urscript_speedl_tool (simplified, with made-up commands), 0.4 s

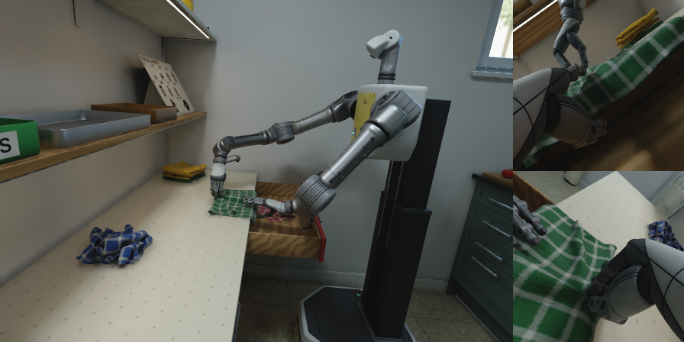R -147 479 1290, -2 100 -3, -4 -3 -100, 0, tips 18 45 133, 25 59 135, 6 57 135, -11 53 132. L 52 566 1249, -56 82 16, 79 58 -22, 89, tips 20 -55 129, 29 -155 105, 5 -165 110, -19 -157 105. Base. Camera 1313, 2 26 97, 100 -7 0

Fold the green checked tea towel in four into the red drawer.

right: speedl(in_tool([-0.003, 0.001, 0.000, 0.00, 0.00, 0.00]), a=5)
right: rq_move(255)
right: set_thumb([0.000, 0.000, 0.000])
right: set_index([0.000, 0.000, 0.000])
right: set_middle([0.000, 0.000, 0.000])
right: set_ring([0.000, 0.000, 0.000])
left: speedl(in_tool([0.001, 0.000, -0.003, 0.00, 0.00, 0.00]), a=5)
left: rq_move(37)
left: set_thumb([0.000, 0.000, 0.000])
left: set_index([0.000, 0.000, 0.000])
left: set_middle([0.000, 0.000, 0.000])
left: set_ring([0.000, 0.000, 0.000])
set_base([0.000, 0.000, 0.000])
